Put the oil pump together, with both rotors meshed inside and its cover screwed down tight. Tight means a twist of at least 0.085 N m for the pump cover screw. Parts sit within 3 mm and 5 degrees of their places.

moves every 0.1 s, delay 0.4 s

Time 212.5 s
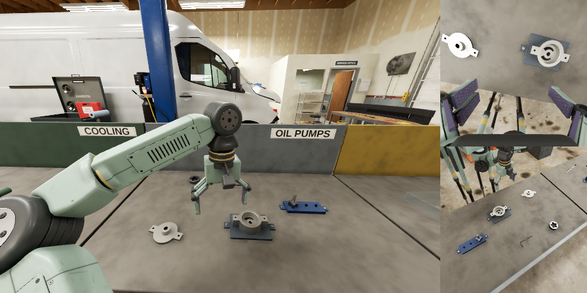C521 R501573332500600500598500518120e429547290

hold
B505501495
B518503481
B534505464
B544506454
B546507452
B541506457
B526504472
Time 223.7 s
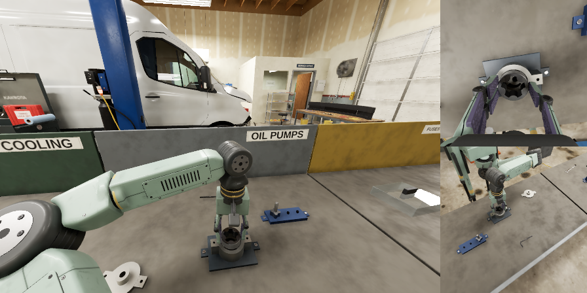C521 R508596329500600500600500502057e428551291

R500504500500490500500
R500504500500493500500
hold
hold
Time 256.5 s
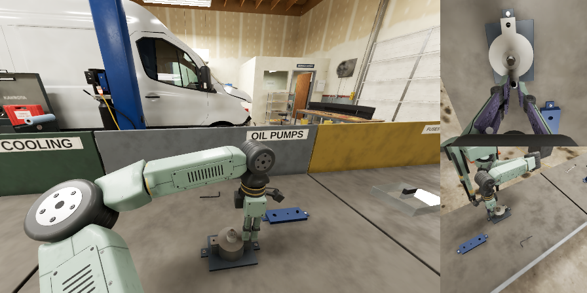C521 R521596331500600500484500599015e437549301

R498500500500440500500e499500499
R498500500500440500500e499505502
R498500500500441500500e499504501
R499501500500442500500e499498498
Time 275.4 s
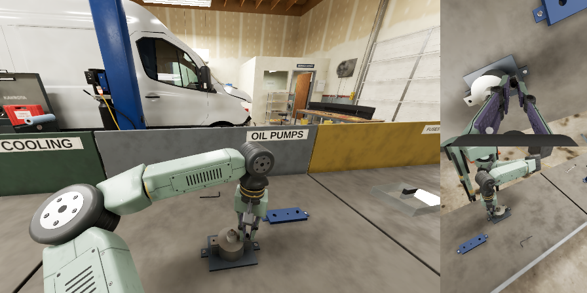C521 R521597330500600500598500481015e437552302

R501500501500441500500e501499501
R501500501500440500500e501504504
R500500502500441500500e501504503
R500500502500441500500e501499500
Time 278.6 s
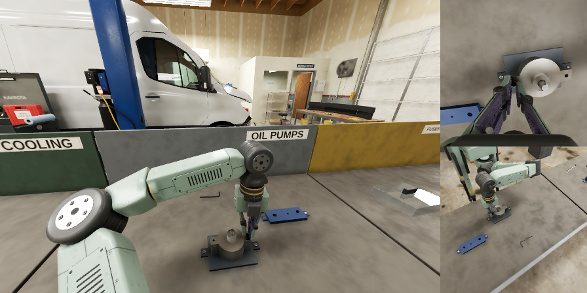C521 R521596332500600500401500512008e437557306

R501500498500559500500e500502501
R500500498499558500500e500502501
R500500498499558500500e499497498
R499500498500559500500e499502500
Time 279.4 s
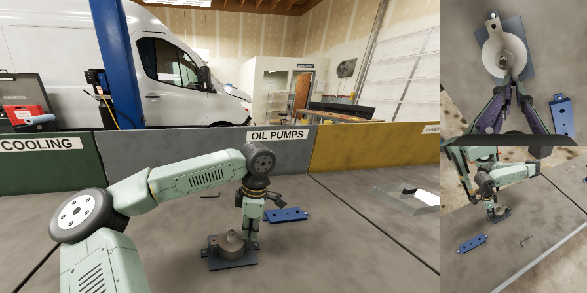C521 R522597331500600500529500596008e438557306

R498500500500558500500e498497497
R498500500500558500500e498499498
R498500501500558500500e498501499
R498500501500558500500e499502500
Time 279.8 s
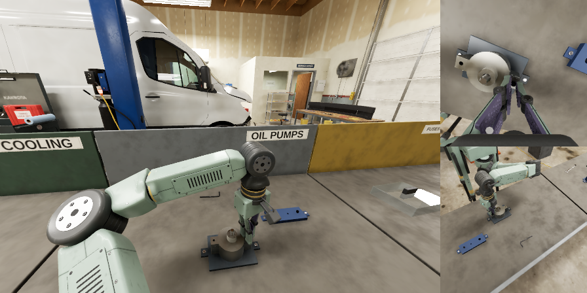C521 R521596330500600500592500540008e437558306

R498500502500558500500e499506502
R498500502500555500500
R499500501500535500500
hold
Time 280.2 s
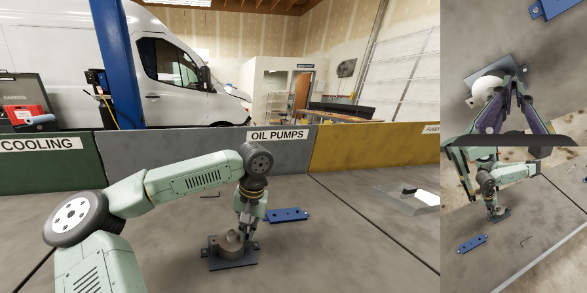C521 R520597330500600500590500455008e436557305

hold
R500500500500500500500
R500500500500500500510
R500500500500500500507
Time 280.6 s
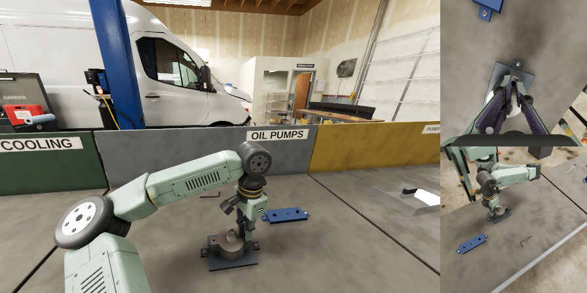C521 R520597330500600499546500411008e437562307

hold
hold
R500500500500496500500
R501500500500475500500e498485492
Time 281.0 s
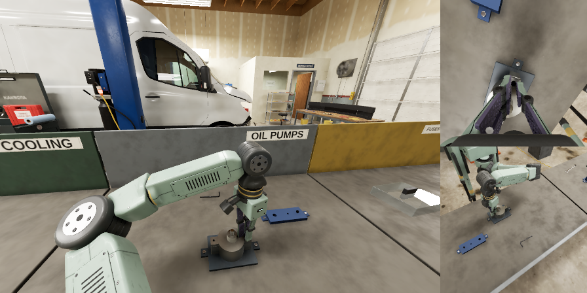C521 R520597330500600500546500411012e437562307

R502500500500453500500
R502499499500442500500
R502499499500442500500
R502500500500440500500e501478488
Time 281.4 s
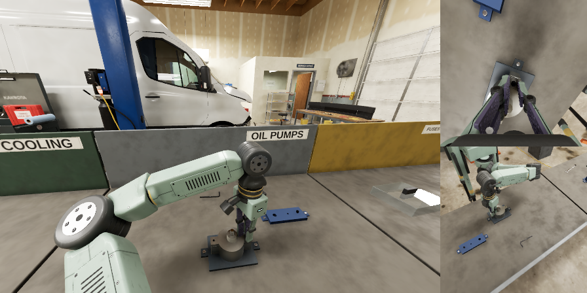C521 R520597330500600499551500414015e437562307

R502500501500441500500e501493497
R501500501500440500500e501499500
R501500501500440500500e500501501
R501499501501441500500e501501502
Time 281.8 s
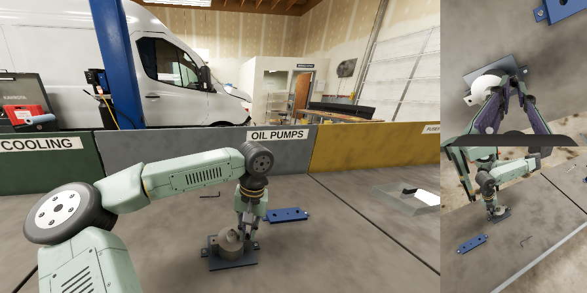C521 R521596330500600500598500482015e436550301

R501499501500440500500e501504503
R501500501500441500500e501501501
R501500501500441500500e501499500
R500500501500441500500e500501501
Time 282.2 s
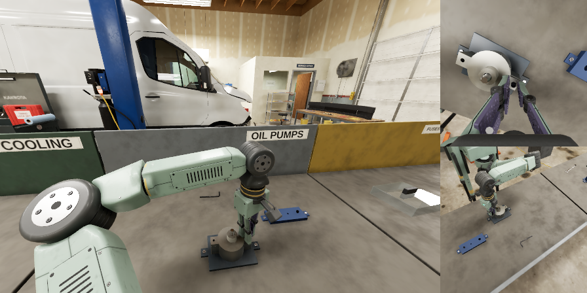C521 R521596331500600500576500566015e437548300

R500500502500441500500e500499500
R499500502500440500500e500498499
R499500501500440500500e499501500
R499500501500441500500e499502500
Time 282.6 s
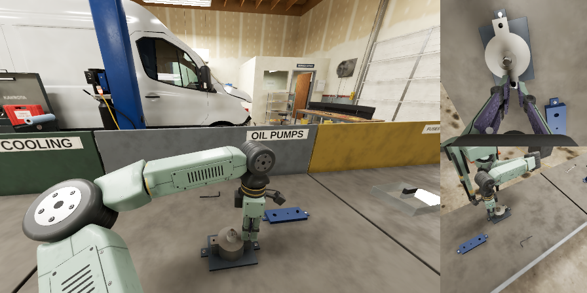C521 R522596331500600500496500600015e437548301

R499500501500443500500e500499499
R499500501500457500500e500498499
R499501501500471500485e500505503
R499501501500486500500
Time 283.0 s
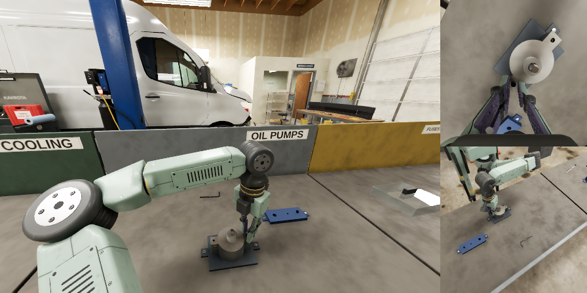C521 R521596332500600500420500559015e437549301

R500500501500496500500e501504503
Re501502502
R500500500500500500500
hold
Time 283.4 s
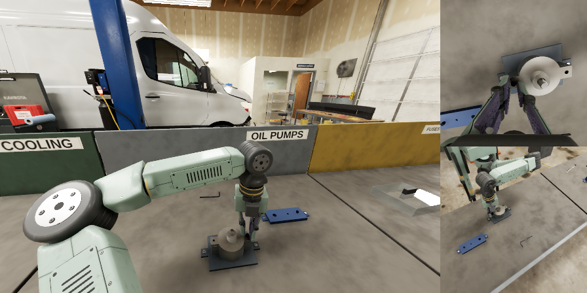C521 R521597332500600500400500506012e437549301

hold
hold
R501500500500523500500
R502500499500547500500
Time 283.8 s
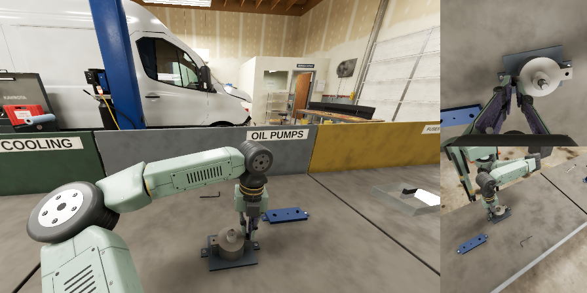C521 R521597332500600500400500505008e437550302

R502500499500555500500e502517511
R502500499500555500500e502510507
R502500498500556500500e501500501
R501500498500556500500e501501501
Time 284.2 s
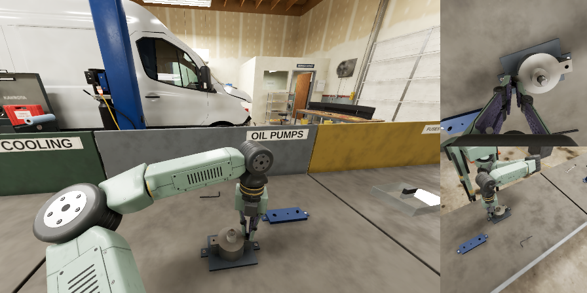C521 R521597332500600500404500528008e437552303

R501500498500555500500e500502501
R500500498500555500500e499500499
R499500498499555500500e499503501
R499500498499555500500e498501499
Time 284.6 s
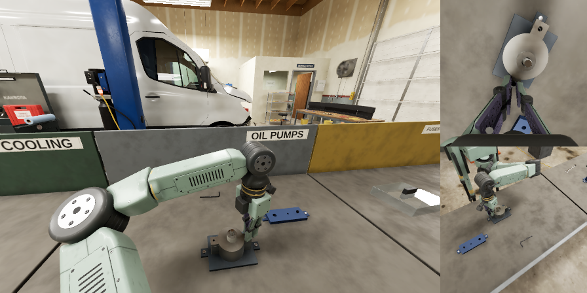C521 R522597331500600500457500590008e438557306

R499500498500555500500e498496496
R498500499500555500500e499500499
R498500499500555500500e499500499
R498500499500555500500e499502500
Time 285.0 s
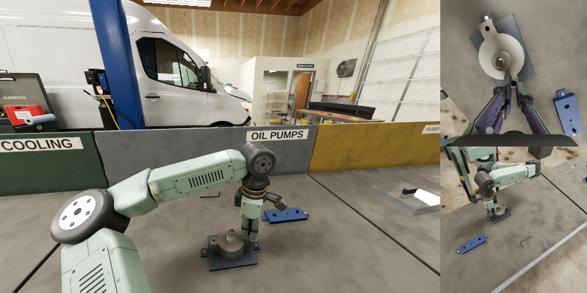C521 R522597330500600500538500592008e438558306

R498500500500556500500e498502499
R498500500500555500500e498496496
R498500501500556500500e498499498
R498500501500556500500e499502500
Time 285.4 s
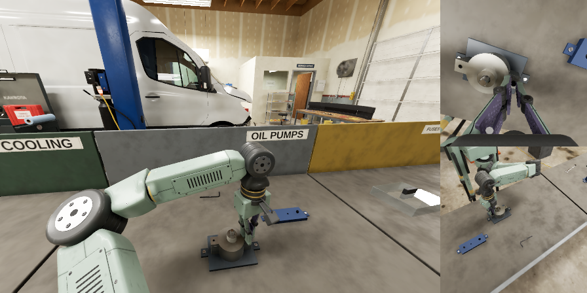C521 R521597330500600500594500533008e437557306

R498500502500555500500
R499500502500551500500e501520510
R499500501500531500500
R500500501500512500500
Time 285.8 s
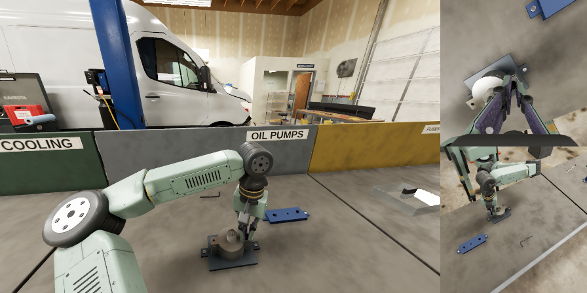C521 R520597330500600499588500452008e436557305

hold
hold
R500500500501500500510
R500500500501500500508
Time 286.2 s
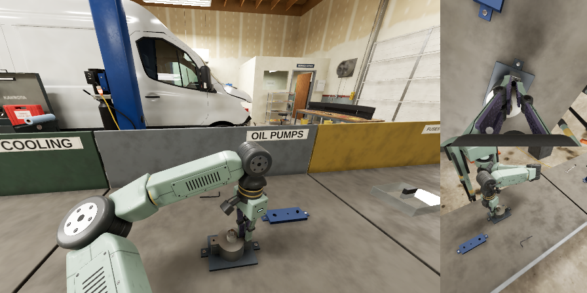C521 R520597330500600499546500411008e437563308

hold
hold
hold
hold
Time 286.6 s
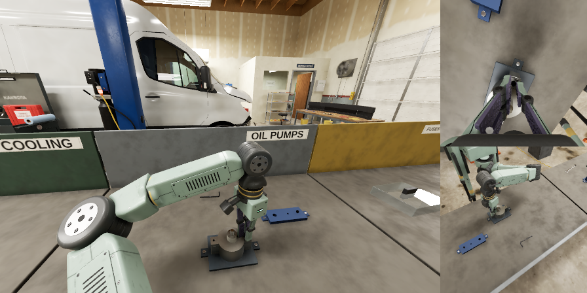C521 R520597330500600500546500411012e437563308

R503492502500496500500
R507485504500491500500
R515486509500482500500
R523492513500472500500
R527498516500464499500
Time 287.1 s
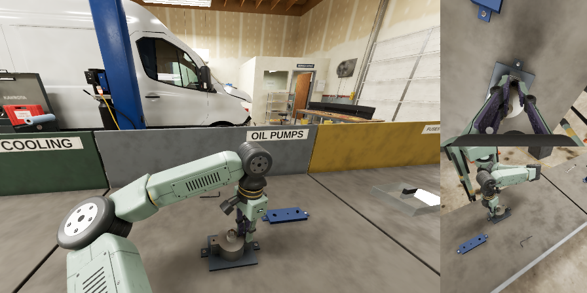C521 R520596330500600500546500411016e437563308

R528501516500459499500
R526502515500457500500
R525502515500456500500e523488509
R524502514501456499500e521495510
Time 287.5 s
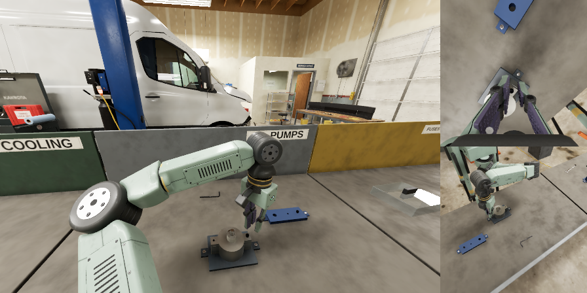C521 R528592335499600500573500432016e443556310

R522503513501456499500e521503513
R522503513500456500500e521501512
R522502513500457500500e522500511
R521502513501457500500e521501510
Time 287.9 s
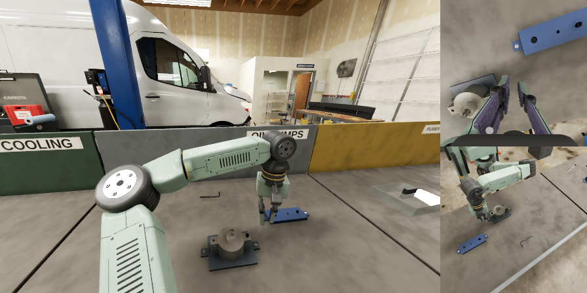C521 R539592342500600499599500490016e453548314

R521502513501456500500e521499508
R522502513501455500500e522504510
R523502513501456500500e522502508
R524503513500456499500e524496505
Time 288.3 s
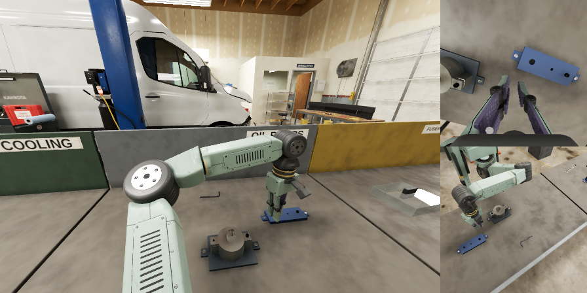C521 R549593347500600499585501553016e463548319

R524502514500456499500e525502508
R525502515501456500500e527506509
R527504516501457500500e529500505
R529505516501459500500
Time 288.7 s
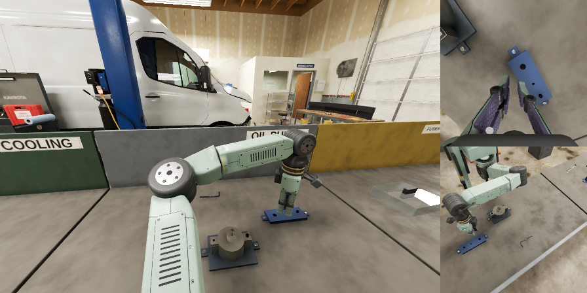C521 R558594353500600499534501594016e473548323

R527507516501463500500
R520512512501474500500
R512515507501485499500
R505511503
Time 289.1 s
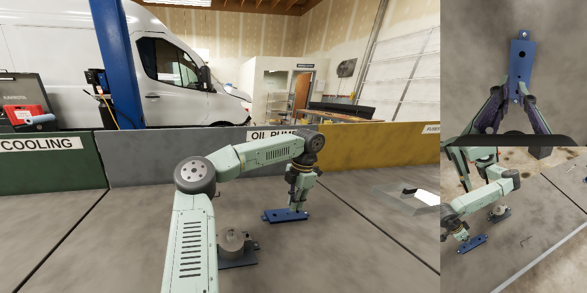C521 R570596360500600499469501595016e486549326

R501504501500499500500
hold
hold
R500504500
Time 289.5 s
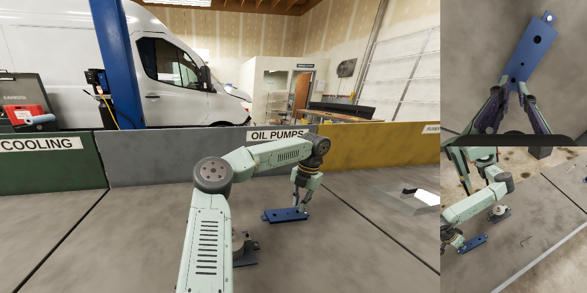C521 R577601364500600500439500580016e496550327

R501509500
R501511500
R501509500
hold
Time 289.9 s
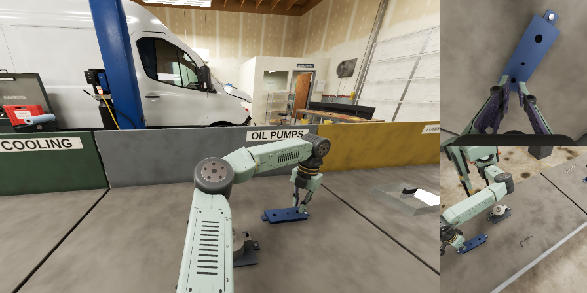C521 R577601365500600500439500580016e496550327

R500501500
R500500500500500500484
hold
hold
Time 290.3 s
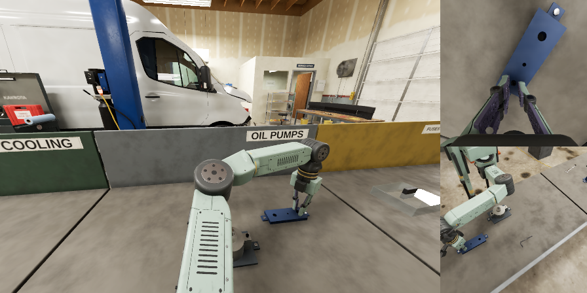C521 R578605365500600500439500580016e496552328

hold
hold
hold
hold
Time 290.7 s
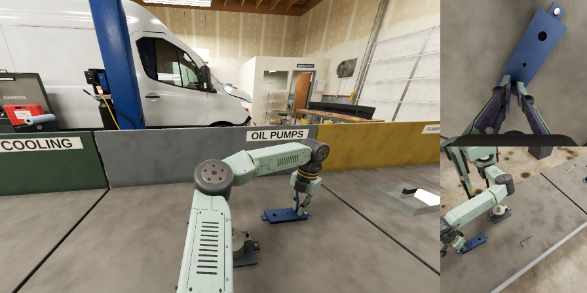C521 R578605365500600500439500580008e496552328

hold
R500495500
R500489500
R500484499
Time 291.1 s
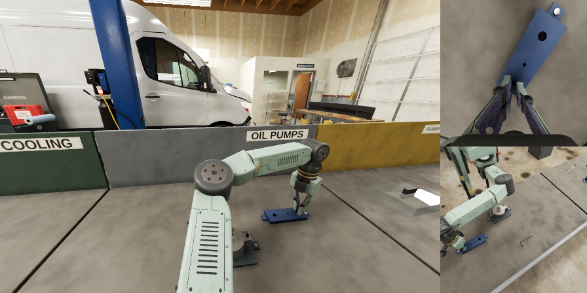C521 R578605365500600500439500580008e496552328

R500484500
R500491500
R500498500
hold
hold
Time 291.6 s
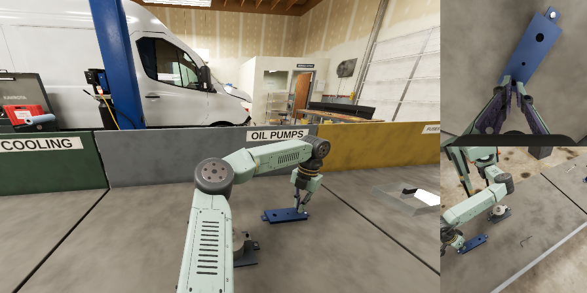C521 R578601364500600500439500580008e496550327

R494494498500496500500
R486489494500490500500e483498498
R474487488500483500500e471499498
R464490485500477500500e461496494
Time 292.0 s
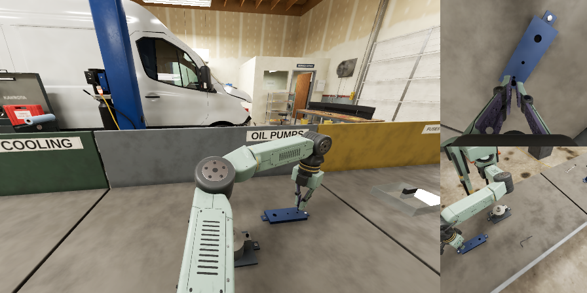C521 R578599364500600500439500580008e497549327

R456490481499469500500e454499492
R454489480499464500500e454497488
R454489480499460501500e455498486
R453489479499456501500e456497482
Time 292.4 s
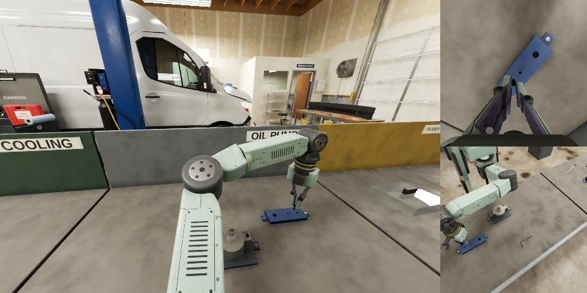C521 R570595361500600500425500566008e490549326

R453490479499454500500e457493477
R454490479499453500500e458497476
R452489479499451500500e459493471
R453489480498452500500e462495470
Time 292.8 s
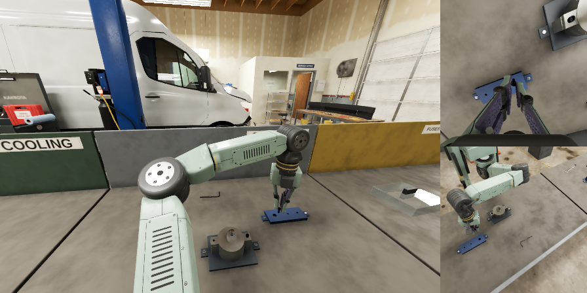C521 R550590352500600501401500516008e469547321

R454489479498452501500e464497468
R453490479499452501500e465493460
R454489480499455501500e468487454
R453489479499457500500
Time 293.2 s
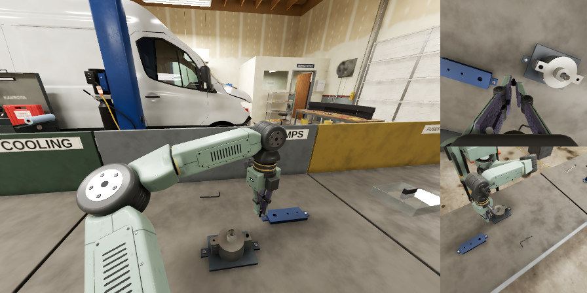C521 R529586343501600501414501449008e450545310

R457491481499463500500
R464495484499471500500
R474504489499478500500
R483515493499483501500
